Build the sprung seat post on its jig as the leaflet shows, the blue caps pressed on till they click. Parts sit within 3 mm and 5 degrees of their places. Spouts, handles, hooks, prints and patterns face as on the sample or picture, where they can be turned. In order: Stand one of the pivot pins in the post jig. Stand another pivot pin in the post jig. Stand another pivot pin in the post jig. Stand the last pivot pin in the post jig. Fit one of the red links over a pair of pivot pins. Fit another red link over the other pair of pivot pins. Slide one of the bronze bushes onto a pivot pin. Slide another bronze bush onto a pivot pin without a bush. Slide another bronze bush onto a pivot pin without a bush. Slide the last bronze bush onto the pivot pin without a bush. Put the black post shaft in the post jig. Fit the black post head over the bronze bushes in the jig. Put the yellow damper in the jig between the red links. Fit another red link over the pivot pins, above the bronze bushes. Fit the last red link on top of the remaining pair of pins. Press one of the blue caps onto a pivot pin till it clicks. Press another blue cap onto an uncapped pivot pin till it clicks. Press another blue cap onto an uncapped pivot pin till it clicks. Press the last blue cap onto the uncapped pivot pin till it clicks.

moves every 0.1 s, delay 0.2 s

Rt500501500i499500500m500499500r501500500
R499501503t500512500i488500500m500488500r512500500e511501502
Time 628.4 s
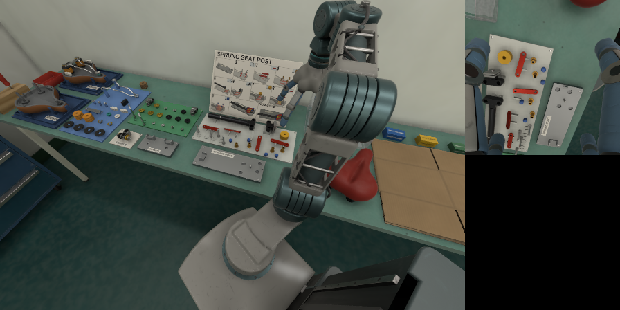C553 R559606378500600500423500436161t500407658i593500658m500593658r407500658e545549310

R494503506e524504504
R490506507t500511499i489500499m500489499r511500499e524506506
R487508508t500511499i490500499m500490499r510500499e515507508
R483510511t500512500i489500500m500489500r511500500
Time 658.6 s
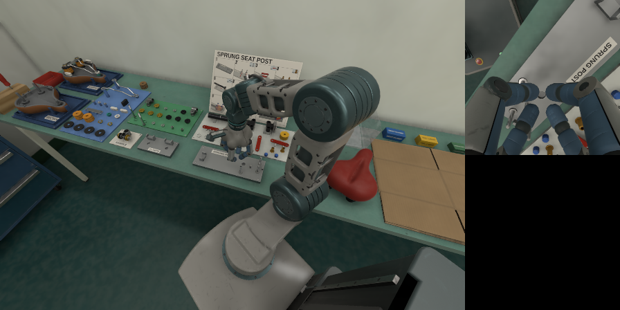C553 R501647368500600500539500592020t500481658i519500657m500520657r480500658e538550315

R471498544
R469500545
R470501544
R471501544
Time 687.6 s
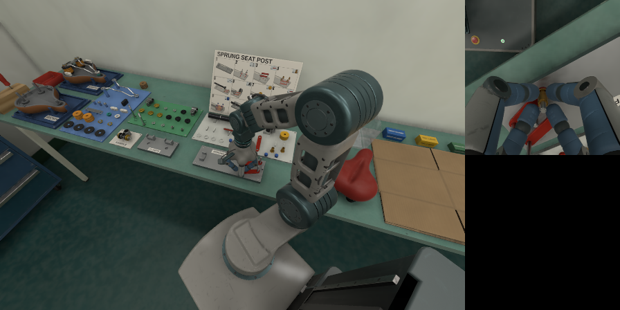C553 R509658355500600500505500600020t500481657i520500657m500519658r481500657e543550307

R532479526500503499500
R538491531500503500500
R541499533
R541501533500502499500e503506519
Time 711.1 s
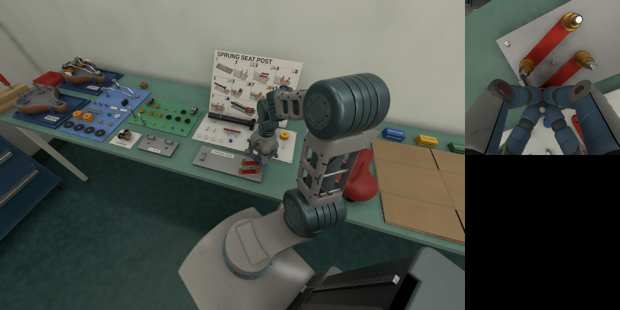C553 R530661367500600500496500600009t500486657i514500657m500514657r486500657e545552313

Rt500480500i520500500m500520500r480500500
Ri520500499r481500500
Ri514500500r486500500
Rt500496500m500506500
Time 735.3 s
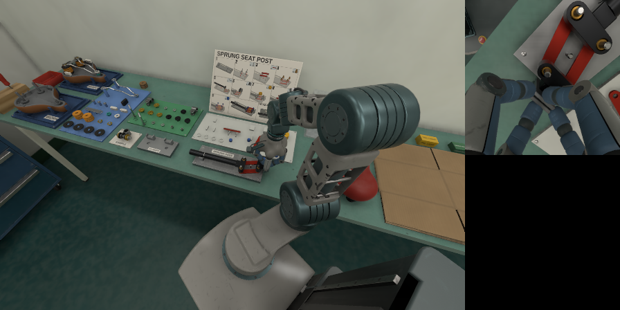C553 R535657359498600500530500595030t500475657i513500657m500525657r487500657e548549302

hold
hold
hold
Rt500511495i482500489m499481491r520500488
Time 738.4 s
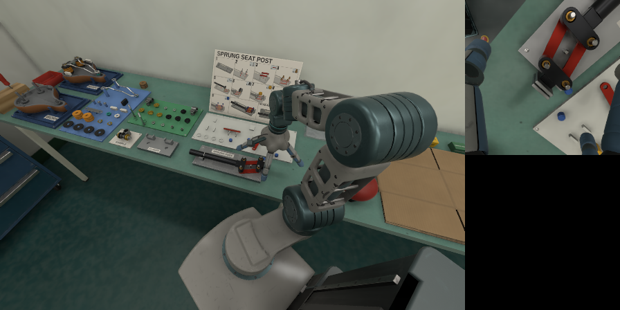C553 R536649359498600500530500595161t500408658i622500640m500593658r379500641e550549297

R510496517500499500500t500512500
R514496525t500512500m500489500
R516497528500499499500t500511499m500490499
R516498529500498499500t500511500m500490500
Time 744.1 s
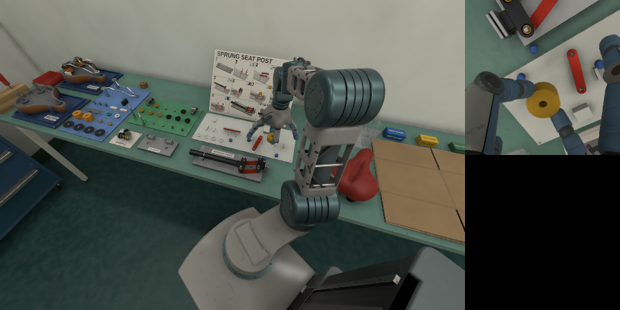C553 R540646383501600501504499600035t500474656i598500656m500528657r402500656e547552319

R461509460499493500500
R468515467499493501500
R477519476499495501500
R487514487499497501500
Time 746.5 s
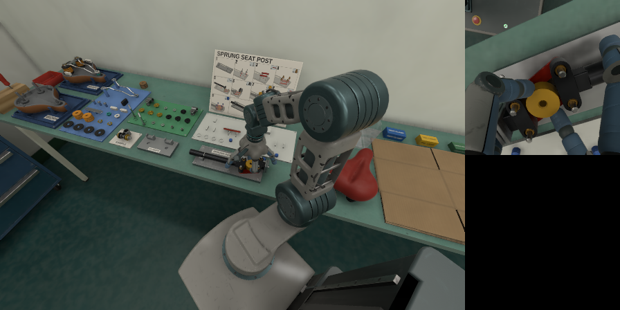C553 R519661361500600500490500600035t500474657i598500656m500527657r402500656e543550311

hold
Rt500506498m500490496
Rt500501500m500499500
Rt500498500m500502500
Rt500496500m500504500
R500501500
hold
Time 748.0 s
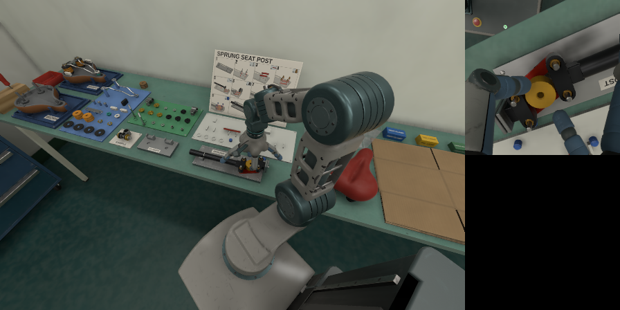C553 R518653364500600500496500600047t500467657i618500642m500533657r381500642e543549310

R485488547500508499500i502500498
R484494548500509499500e483509540
R484498548500509500500
R485500547501509500500
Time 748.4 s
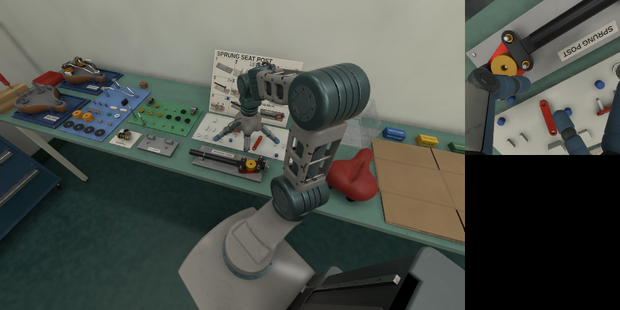C553 R513646380500600500506500600047t500467657i624500639m500533657r377500639e538551319

R483501549501508500500
R483501548501508500500
R486502544501508500500
R488504535501507500500
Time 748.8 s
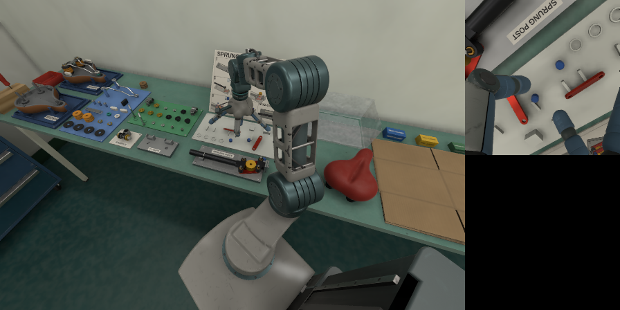C553 R507646400500600499519501598047t500467657i624500638m500533657r376500639e530556337

R492504524501504500500
R496502511
hold
hold
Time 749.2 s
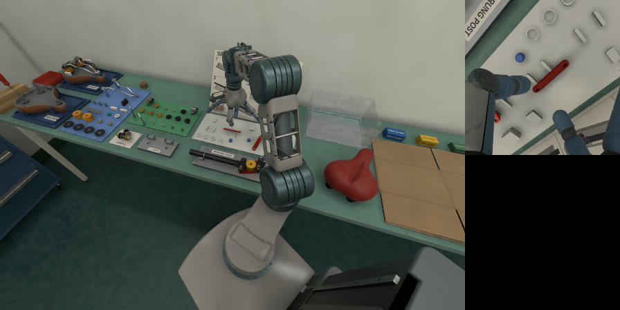C553 R502647415500600499529501596047t500467657i624500638m500533657r376500639e524562350

R501500500501501500500
hold
hold
R499512500t500510500m500491500
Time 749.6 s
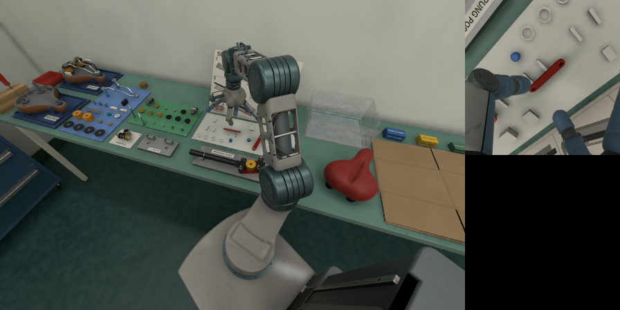C553 R501647416500600500530500596047t500467657i624500638m500533657r376500639e523562350

R498526501t500502500i499500501m500497500
R498536502t500505498i497500503m500491497r502500502
R498537501t500504500i501500500m500496500r500500499
R499528500t500503501i501500499m500497501
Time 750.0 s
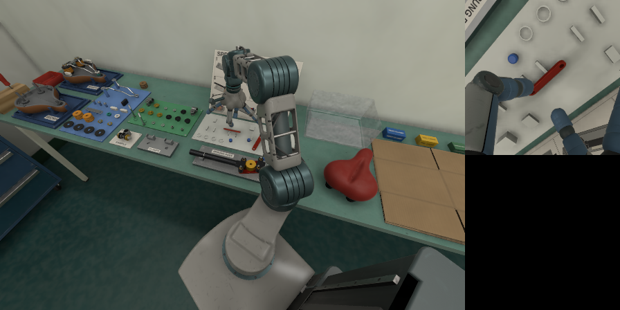C553 R501654417500600500530500596038t500472657i623500638m500528657r376500639e522564353

R500517500t500502501e501509504
R501508503m500501500e502507503
R502504506t500506498i498500502m500493497r501500501
R502502508t500503500i501500500m500498500r500500499
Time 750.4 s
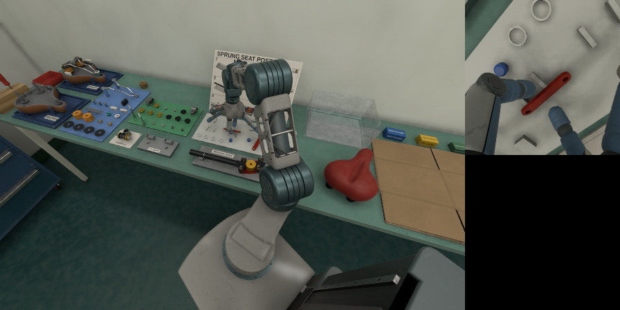C553 R501664417500600500530500596031t500475657i624500638m500525657r376500639e522567356

R502501507t500503499i499500501m500495499r501500500
R502499505t500506497i494500505m500490496r504500504
Rt500501500i500500499m500499500r499500500
Rt500503499i498500502m500496498r502500502
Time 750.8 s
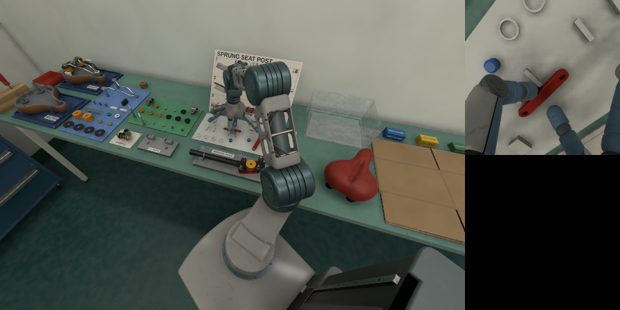C553 R501666420500600500530500596023t500479656i623500639m500521656r377500639e522569358

Rt500497502i503500497m500503502r498500498
R500500499500499500500t500497502i503500498m500505503r498500498
R499501496500496500500t500496502
R498501494500493500500
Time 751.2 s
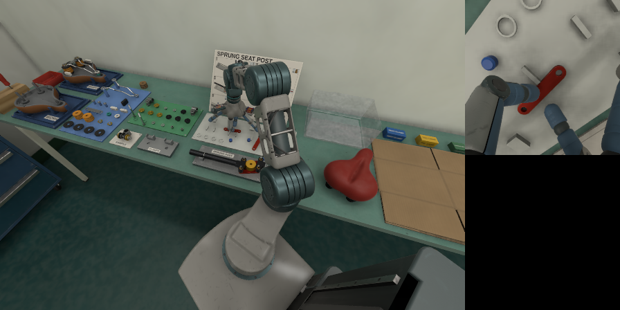C553 R502666420500600500530500596017t500481656i622500640m500517655r378500640e522569358

R499500495500494500500
hold
hold
hold
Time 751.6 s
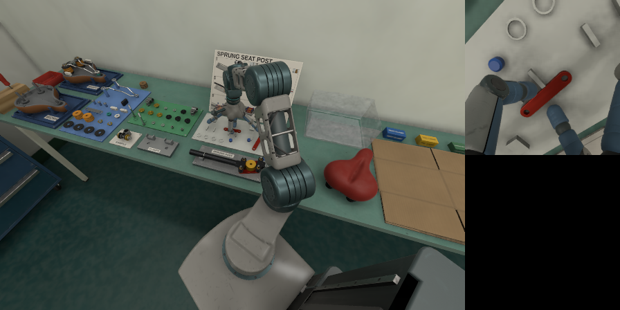C553 R501666418500600500522500597025t500478658i624500638m500522657r376500638e522569357

Rt500505500m500495500
hold
Rt500505500m500495500
Rt500505500m500495500
Rt500505500m500495500
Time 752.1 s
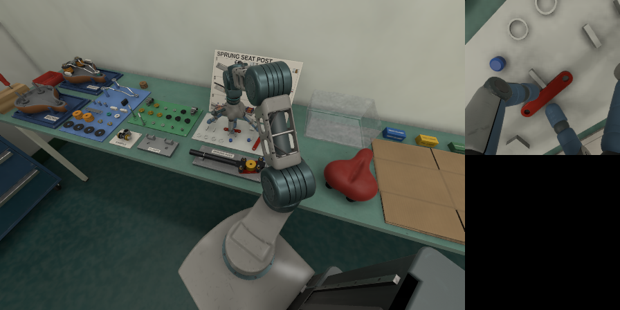C553 R501666418500600500522500598016t500482658i624500638m500517658r376500638e522568357

Rt500505500m500495500
Rt500506500m500495500
Rt500501499m500498499
Rt500506496i498500502m500490495r502500502
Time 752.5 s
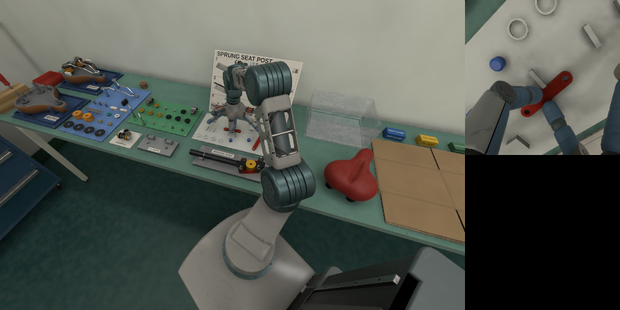C553 R501666418500600500522500598007t500487658i624500638m500513658r376500638e522568357

Rt500508496i495500504m500488494r506500506
Ri494500506m500489494
Rt500508497i493500506m500489494r507500506
Rt500508496i493500505m500487493
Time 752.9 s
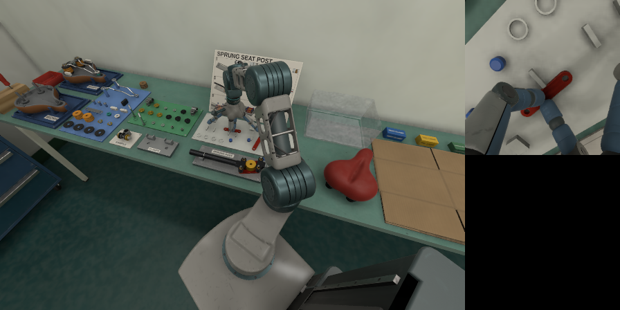C553 R501666418500600500522500598000t500491656i621500641m500509657r379500641e522568357

Ri494500504m500486492r504500503
Rt500509495i495500504m500485491r504500503
R500494499t500510494i493500505m500483490r504500503
R501481497500499500500i493500505r505500504
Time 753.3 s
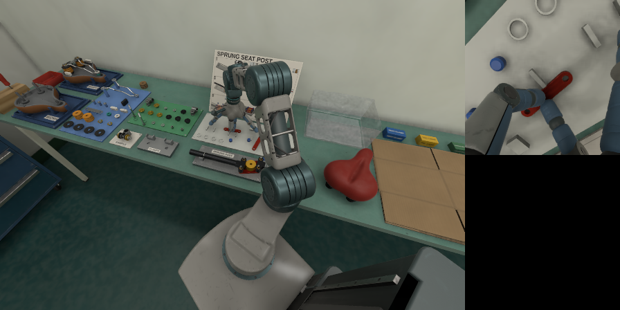C553 R501666418500600500522500598000t500491657i613500647m500509657r385500646e522568357

R504471487500497500500
R508468471500495500500
R512474458500494500500
R514483451500494500500
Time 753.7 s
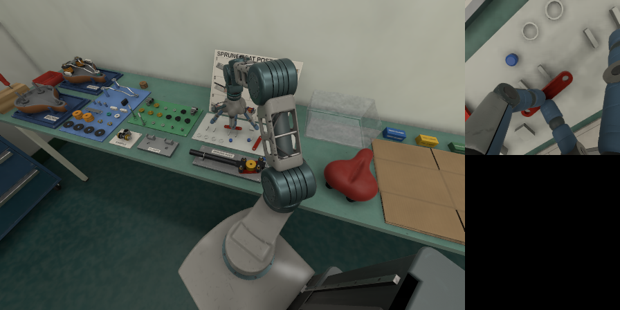C553 R503656412500600500518500598000t500492656i607500652m500510657r391500650e525562349

R515491448499494500500
R515495447499495500500
R515498446499495500500
R515499446499494500500
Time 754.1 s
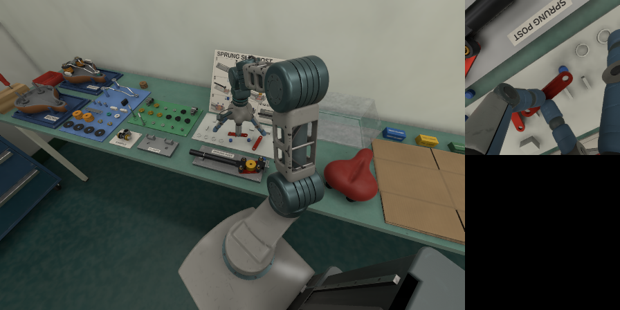C553 R508651393500600501511499599000t500492656i606500652m500510657r391500650e531555335

R515500446499494500500
R515500446499494500500t500510494i499500501
R513500451499494500500
R511500460499495500500
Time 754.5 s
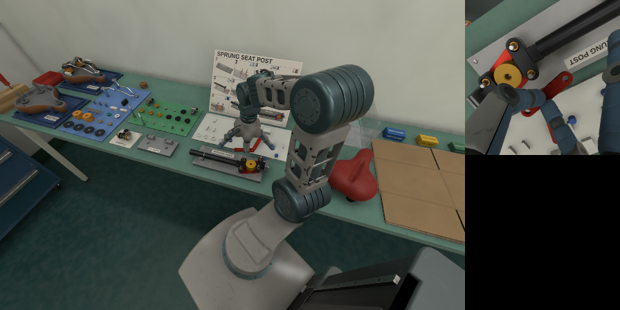C553 R515650371500600501502499600000t500492656i606500652m500510657r391500650e540550315

R508501473i503500498
R503500488
R500500497
hold
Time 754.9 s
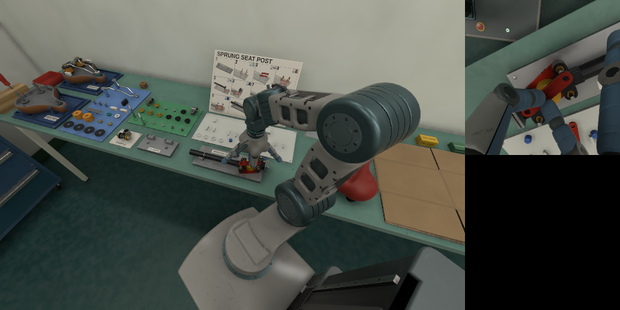C553 R519650356500600501497499600000t500492656i607500652m500510657r391500650e548549301

R500500500499500500500
hold
hold
R501501500500498501500
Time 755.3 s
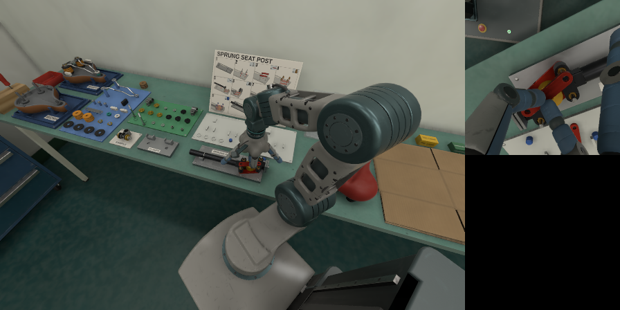C553 R519650356500600500497500600000t500492656i608500651m500510657r391500650e548549300

R501503500500497502500
R501507499
R501509499500499501500
R500511500
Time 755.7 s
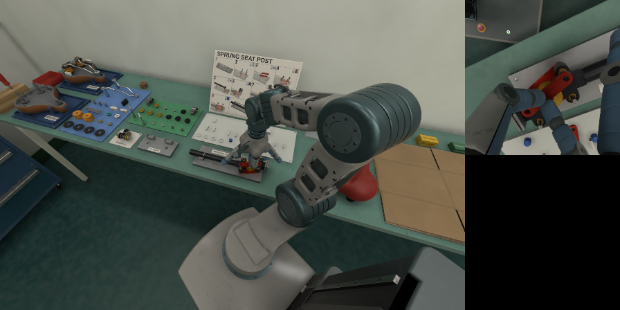C553 R519652355498600500494500600000t500492656i608500651m500510657r391500650e548549301

R500512500
R500509500
R500503500
hold
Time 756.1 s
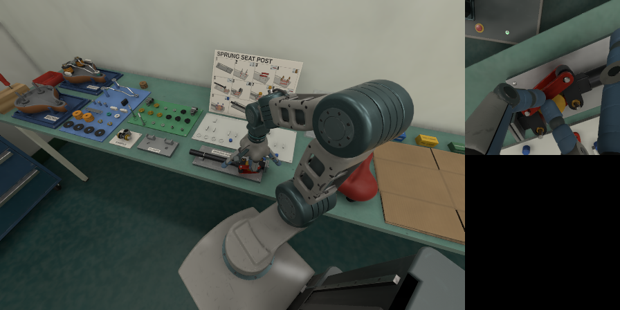C553 R519656355498600500493500600000t500492656i608500651m500510657r391500650e547549303

hold
Rt500508495i502500498m500484491r498500499
Rt500501498i506500496m500494495r494500496
Rt500493500i509500493m500505499r491500493
Rt500490502m500509501
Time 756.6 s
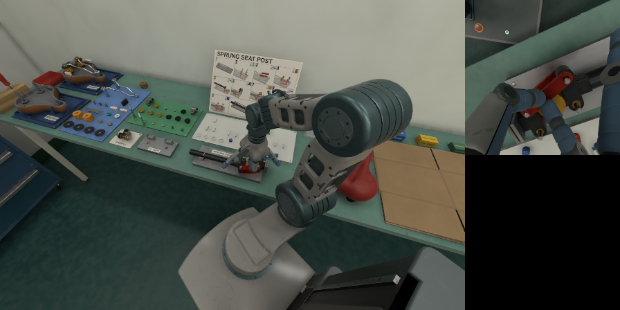C553 R519656356498600500493500600000t500492656i609500650m500510657r391500650e547549303

Rt500490502i506500495m500511502r494500495
Rt500495501i506500495m500506501r494500495
Rt500499500i505500495r495500495
Ri505500495r495500495
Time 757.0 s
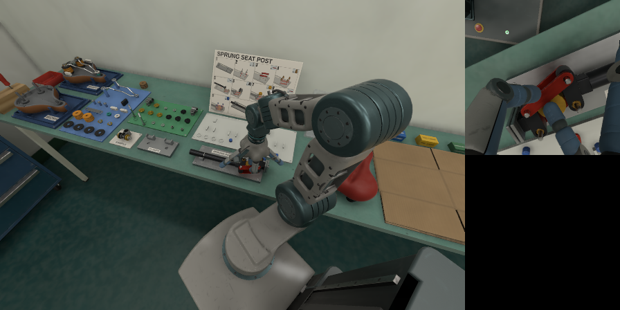C553 R519656355498600500493500600015t500483657i617500644m500517657r382500644e547549303

R500494503500496500500
R502484507501489499500
R504479515501484499500
R506482523500482500500
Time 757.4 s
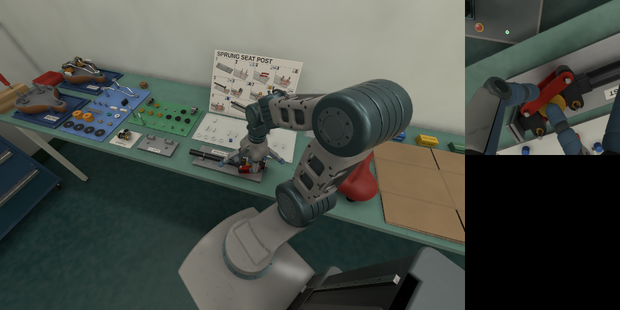C553 R519655356498600500491500600018t500481657i623500639m500519657r377500639e547549303

R507488529499481500500
R509492532500480499500e496503521
R509495532501480499500
R509498532501481499500
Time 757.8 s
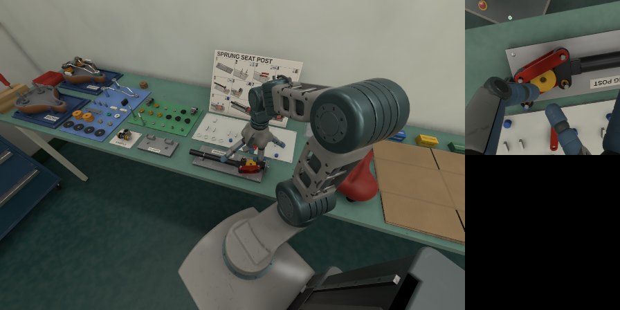C553 R521648365498600499466500594018t500481657i624500638m500519657r376500638e546549305

R508499534501481499500
R509500533501480499500
R510500532501480500500
R509500532500481500500
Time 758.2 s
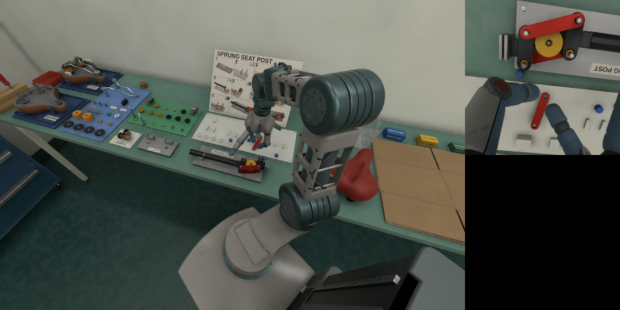C553 R525646379499600499440500580018t500481657i624500638m500519657r376500638e544551316

R508500532501481499500
R508500530501482499500
R506500522501487499500
R503500511501494500500
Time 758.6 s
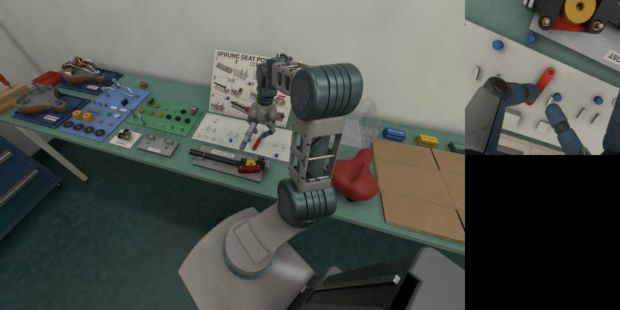C553 R530646394499600499418500557018t500481657i624500638m500519657r376500638e542555330

hold
hold
hold
R499512499502500498500
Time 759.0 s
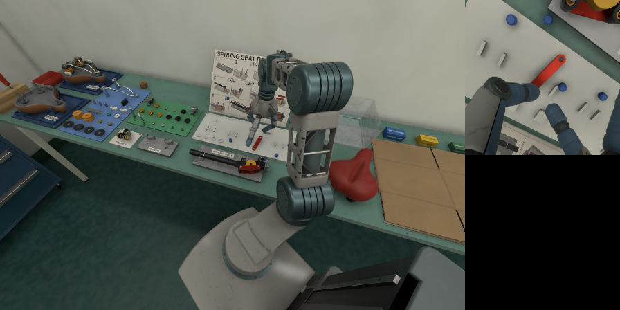C553 R531646399499600500413500549018t500481657i624500638m500519657r376500638e542556332

R499525498503500497500
R499533499504500498500
R501534500504501498500
R501527500
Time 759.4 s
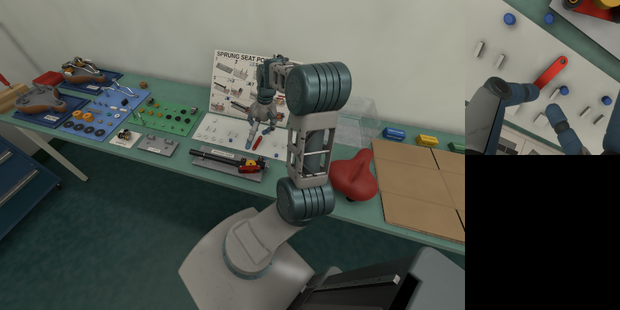C553 R531652398502600502413500549018t500481657i624500638m500519657r376500638e541556332

R500518500
R500509500
hold
hold
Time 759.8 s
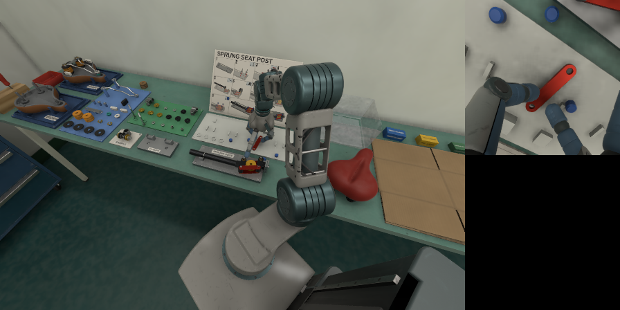C553 R531664398504600505413500550018t500481657i624500638m500519657r376500638e540559336

R500499500
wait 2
Rt500505500m500496500
hold
Rt500505500m500496500
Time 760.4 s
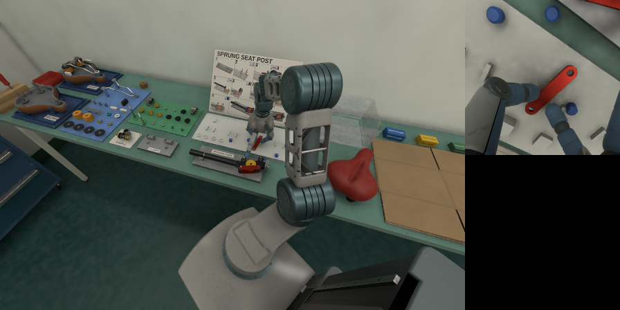C553 R531664398503600506413500550018t500482657i624500638m500519657r376500638e540558336

Rt500505500m500496500
Rt500505500m500496500
Rt500500499m500496500
Rt500498500m500495500
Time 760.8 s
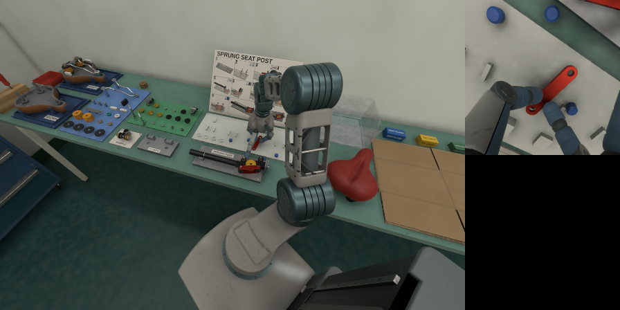C553 R531664398503600506413500550007t500488658i624500638m500514657r376500638e540558336

Rt500501500m500499500
Rt500506498i499500501m500494496r501500501
Rt500508497i497500503m500491495r504500504
Rt500505498i496500504m500492496r505500504
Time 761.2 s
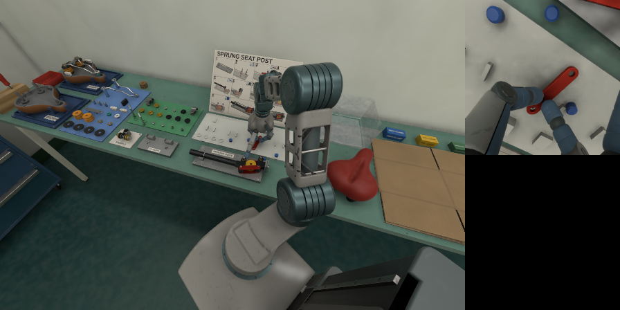C553 R531664398503600506413500550004t500489657i624500638m500511658r376500638e540558336

Rt500504498i495500504m500493496r505500504
Rt500505497i493500505m500492495r505500504
Rt500506497i493500505m500491495r507500505
Rt500507496i494500504m500489494r507500505
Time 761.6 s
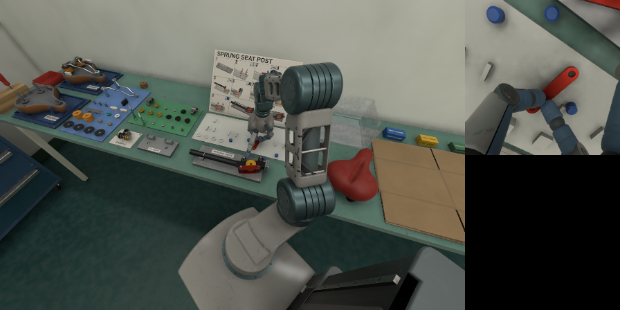C553 R531664398503600506413500550000t500492656i618500643m500510657r382500643e540558336

R500496500500503501500i495500504m500488493r507500505
R500487499499509501500t500508496i495500503m500487493r507500505
R499480496499515502500t500509495i495500504m500486492r507500505
R498478492499517502500t500510495i494500504m500484491r507500504e505496486
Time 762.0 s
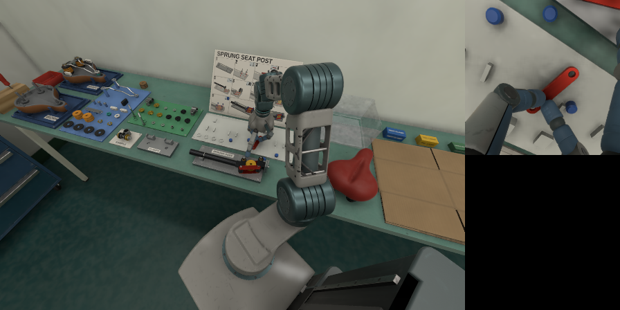C553 R531662398503600505415500553000t500492656i612500647m500510657r389500648e540558335

R497480488499517502500t500510494i494500504m500483490
R497483484499517502500i493500504
R496488481498517502500i493500504r505500502
R496492479498517502500i494500503r505500503
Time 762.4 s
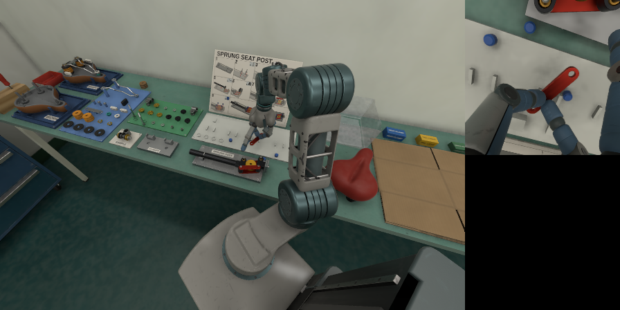C553 R530654394501600504431498572000t500492656i606500652m500510657r397500653e541556330

R496495478498517502500
R496497477499517502500
R495499476499517502500i498500501
R495499476498517503500
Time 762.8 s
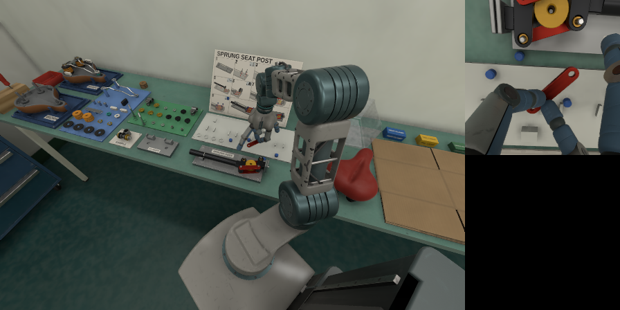C553 R528650385499600501452498588000t500492656i599500655m500510657r401500656e543553322

R496500477498517503500
R496500477498517502500
R495500477498517502500
R496500478499516502500
